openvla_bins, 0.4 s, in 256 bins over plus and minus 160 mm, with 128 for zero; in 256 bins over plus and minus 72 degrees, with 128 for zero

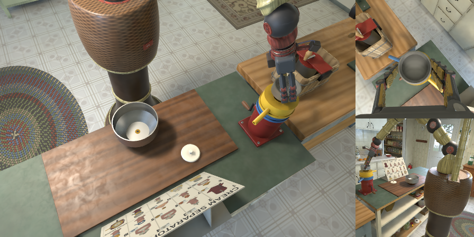R 373 -109 814, 40 51 76, -8 85 -52, 90. Base. Camera 907, 3 -53 -85

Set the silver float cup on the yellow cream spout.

129 129 128 128 128 128 155 128 128 128
